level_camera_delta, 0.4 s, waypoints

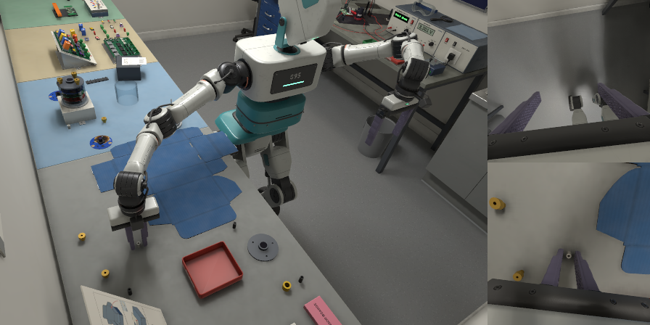R -212 929 608, 0 100 0, 90 0 44, 25. L 575 713 963, 0 100 0, -86 0 -51, 128. Base. Camera 948, 8 68 73, 99 -11 0

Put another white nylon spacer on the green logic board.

R500500500500500500475 L500500500 B500500500
